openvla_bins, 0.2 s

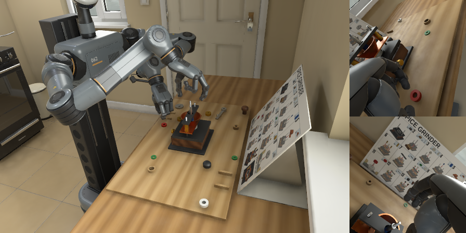R 57 -78 895, 7 86 51, 94 11 -32, 64, tips 16 6 124, 27 87 125, 6 87 125, -13 41 63. L -54 -3 1092, 7 85 52, -48 -43 77, 16, tips 18 -24 107, 26 -69 109, 6 -44 75, -13 -40 67. Base. Camera 610, -7 -85 -52

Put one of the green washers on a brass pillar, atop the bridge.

128 128 128 128 128 128 247 128 121 127 128 135 128 128 137 128 128 128 129 128 128 128 128 128 128 42 128 128 128 128 128 128 128 128 128 128 128 128 128 128 128
